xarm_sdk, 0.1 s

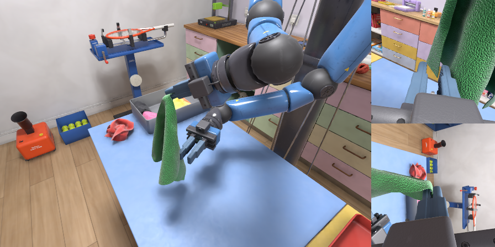R 652 45 381, 41 -78 -47, 14 -45 88, 2. L 640 70 186, 92 39 -5, 39 -92 0, 19. Base. Camera 850 402 607, -42 -66 -62, -83 56 -3
right.set_servo_cartesian([651.7, 44.9, 380.8, 118.1, -4.3, 25.5])
right.set_gripper_position(17)
left.set_servo_cartesian([640.0, 70.3, 185.6, 178.6, -87.0, 24.7])
left.set_gripper_position(175)
base.move(0.0, 0.0, 0.0)

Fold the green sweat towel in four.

right.set_servo_cartesian([651.3, 45.1, 381.2, 118.0, -4.4, 25.5])
right.set_gripper_position(2)
left.set_servo_cartesian([637.7, 72.4, 186.2, 178.6, -87.0, 22.6])
